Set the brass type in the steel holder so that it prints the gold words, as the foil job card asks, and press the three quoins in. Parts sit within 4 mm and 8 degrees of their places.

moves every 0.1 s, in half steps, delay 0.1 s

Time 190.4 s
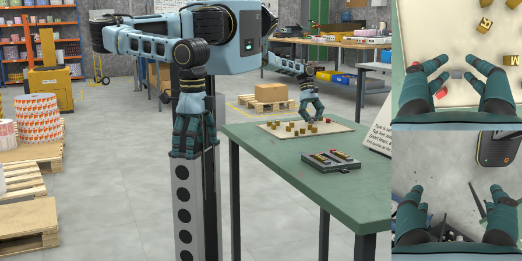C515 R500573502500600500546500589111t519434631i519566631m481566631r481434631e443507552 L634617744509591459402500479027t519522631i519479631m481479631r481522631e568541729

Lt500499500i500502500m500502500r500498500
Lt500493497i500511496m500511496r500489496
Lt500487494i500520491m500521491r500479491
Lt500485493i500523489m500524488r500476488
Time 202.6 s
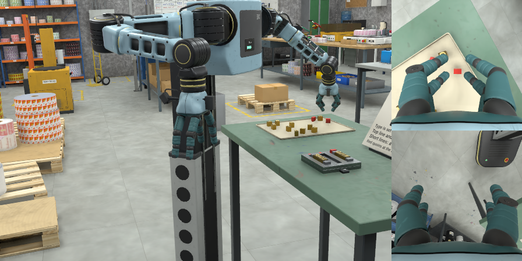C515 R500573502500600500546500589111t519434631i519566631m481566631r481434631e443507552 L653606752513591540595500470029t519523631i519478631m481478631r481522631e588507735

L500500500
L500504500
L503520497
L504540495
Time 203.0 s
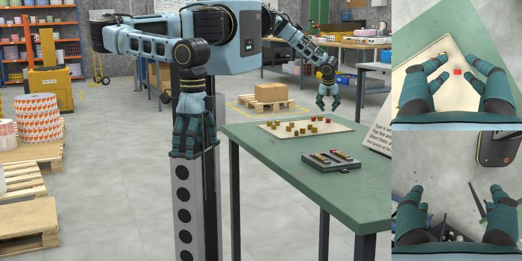C515 R500573502500600500546500589111t519434631i519566631m481566631r481434631e443507552 L654606752513591540595499470029t519523631i519478631m481478631r481522631e588507735

L504552495
L503554497499502502500
L501544498
L499534497
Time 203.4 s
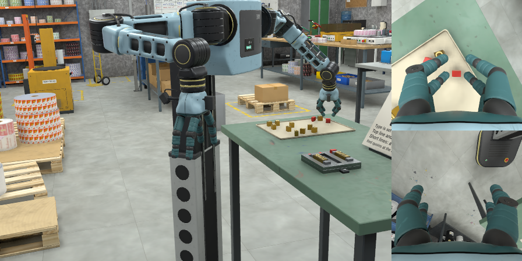C515 R500573502500600500546500589111t519434631i519566631m481566631r481434631e443507552 L654613752513591540595500470029t519523631i519478631m481478631r481522631e594508733

L499520497
hold
hold
Lt500495500i500505500m500505500r500495500
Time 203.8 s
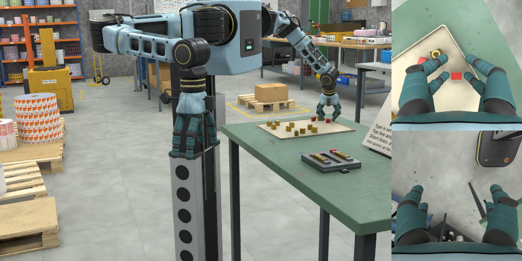C515 R500573502500600500546500589111t519434631i519566631m481566631r481434631e443507552 L654617752513591540595500469029t519523631i519478631m481478631r481522631e597510731

hold
Lt500495500i500505500m500505500r500495500
Lt500497499i500504499m500505499r500496499
Lt500490496i500515494m500516494r500485494
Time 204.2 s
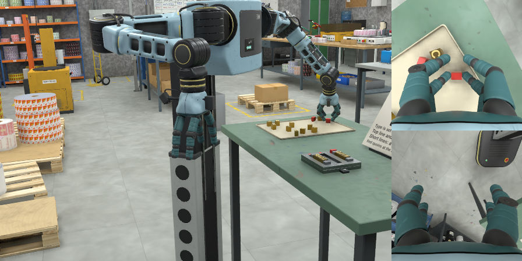C515 R500573502500600500546500589111t519434631i519566631m481566631r481434631e443507552 L654617752513591540595500469020t519518631i519482631m481482631r481518631e598510731

Lt500484493i500524489m500525488r500475488
Li500521490m500525488r500475488
Lt500495498i500509496m500521490r500479491
Lt500508504i500488505m500500501r500500501
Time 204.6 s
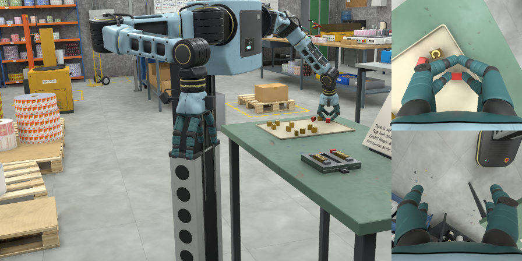C515 R500573502500600500546500589111t519434631i519566631m481566631r481434631e443507552 L654618752513591540595500469000t519507627i519496626m481485630r481516630e597510731

hold
hold
Li500495502r500498500
Lr500497500
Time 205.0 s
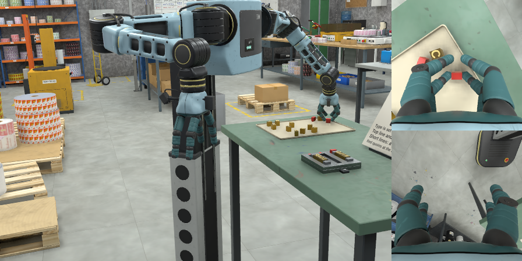C515 R500573502500600500546500589111t519434631i519566631m481566631r481434631e443507552 L654617752513591540595500469012t519515631i519486630m481483632r481518632e597510731

L499500497m500502499
Lm500503499r500497499
Lr500496499
hold
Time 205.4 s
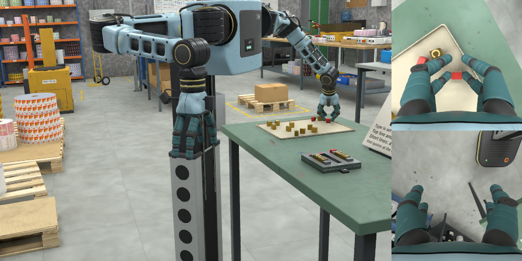C515 R500573502500600500546500589111t519434631i519566631m481566631r481434631e443507552 L654617751513591540595500469014t519515631i519485631m481483632r481517632e597510731

hold
L501488498m500504499
L501474498r500496498
L501454498r500495498
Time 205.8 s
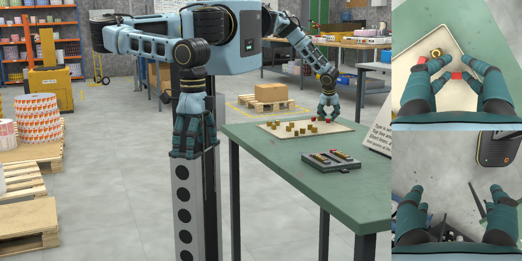C515 R500573502500600500546500589111t519434631i519566631m481566631r481434631e443507552 L654617751513591540595500469014t519515631i519485631m481483632r481517632e597509731

L494442492501498498500m500505498e462480522
L477442453501494498500e456478522
L458452407501488498500e461482517
L444464370499482496500
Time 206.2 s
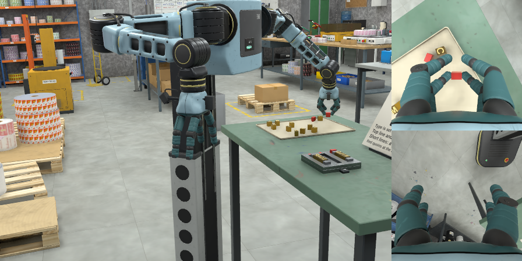C515 R500573502500600500546500589111t519434631i519566631m481566631r481434631e443507552 L653609748513591540596500471014t519515631i519485631m481483631r481517631e592507734

L436474348499480496500m500505498r500495498
L432480341499478496500m500506498
L431486338499478496500r500494498
L429490338499478496500
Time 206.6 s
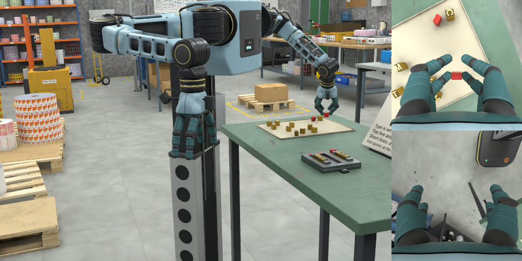C515 R500573502500600500546500589111t519434631i519566631m481566631r481434631e443507552 L643604725511591541598497481014t519515631i519485631m481483631r481517631e588505735

L429492339499478496500
L429494338497478497500m500507498
L429496339497478497500
L429498338499478497500r500493498e604534428
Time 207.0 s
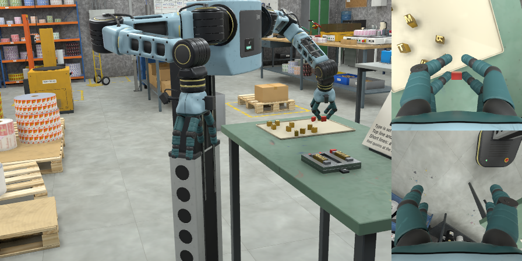C515 R500573502500600500546500589111t519434631i519566631m481566631r481434631e443507552 L633603700509590542600494492014t519515631i519485631m481483631r481517631e596508732

L429498339499478496500
L429498339501478496500m500507498
L429500339499478496500
L429502339499478497500
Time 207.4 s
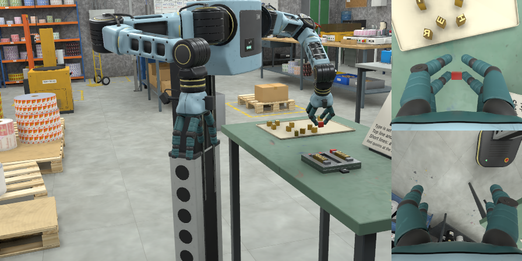C515 R500573502500600500546500589111t519434631i519566631m481566631r481434631e443507552 L622603675506590543600491504014t519515631i519485631m481483631r481516631e613513719

L427504337499478497500m500508498
L427506337499478497500r500492498e561558337
L425508336499478496500e545556330
L425510338499478496500
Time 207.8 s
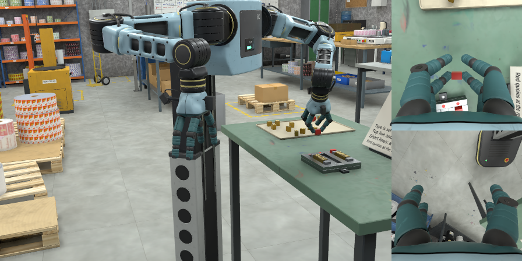C515 R500573502500600500546500589111t519434631i519566631m481566631r481434631e443507552 L612604650503590543598489515014t519515631i519485631m481484631r481517631e626522697

L427512343499480496500
L437516361r500492497
L447518389498492499500
L464514428m500509497
